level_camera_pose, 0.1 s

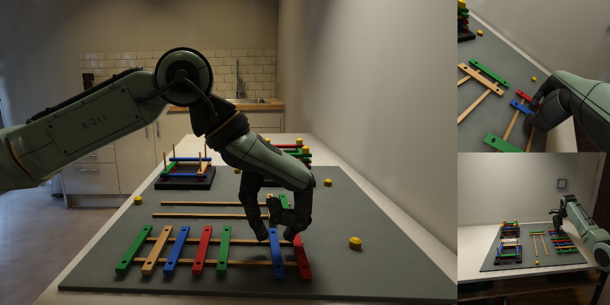R 68 234 392, 0 100 0, 100 0 -7, 10, tips 19 36 148, 21 77 150, 8 52 90, -13 49 80. Base. Camera 284, 0 26 96, 100 2 0
R517558348500600500600500493010t500500500i500500500m500500500r500500500 B500500500

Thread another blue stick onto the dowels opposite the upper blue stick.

R517562348500600500600500493008t500500501i499500500m500501500r500500501
